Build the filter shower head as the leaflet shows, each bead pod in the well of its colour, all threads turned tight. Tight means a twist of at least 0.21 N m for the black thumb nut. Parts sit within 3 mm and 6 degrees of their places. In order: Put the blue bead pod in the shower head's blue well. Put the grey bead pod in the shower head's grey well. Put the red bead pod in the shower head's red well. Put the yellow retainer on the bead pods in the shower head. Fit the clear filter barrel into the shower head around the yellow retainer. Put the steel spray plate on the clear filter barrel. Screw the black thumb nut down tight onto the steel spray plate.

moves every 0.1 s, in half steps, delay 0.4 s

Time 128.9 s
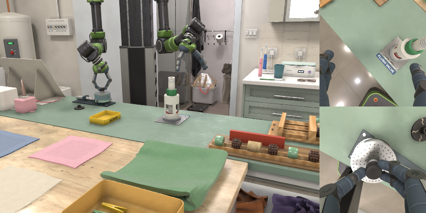C516 R415585661500600500400500497019t500481645i512517647m488518646e398530749 L539550610515587452404500471126t500575645i512426647m488426647e510530714

R500498500496608499500t500504499i500497499m500496499
R500498502496538499500t500501500i500499500m500499500
R500498502498462500500t500499500i500501500m500501500
R500498502500404500500t500498500i500502500m500502500
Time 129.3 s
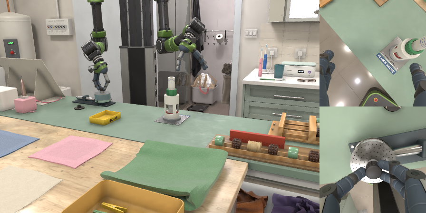C516 R415585661500600502428499569019t500481645i512517647m488518646e397529760 L540550611515587452404500471126t500575645i512426647m488426647e510530714

R502500502500376500500t500498500i500503500m500503500
R502498502498368500500
R502498502498366498500t500503501i500498500m500498500
R500498502500372498500t500502500i500496499m500497499
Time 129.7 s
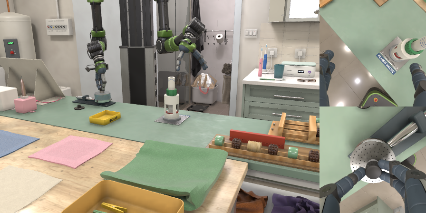C516 R415584661500600500439499579022t500479645i512518647m488519647e397529760 L539550611515587452404500471126t500575645i512426647m488426647e510530714

R500498502502390498500t500505498i500494498m500494498
R500498502502460498500t500502500i500498500m500499500
R500498502500538500500t500505499i500496499m500498500
R500498502500598500500t500508498i500494498m500495499
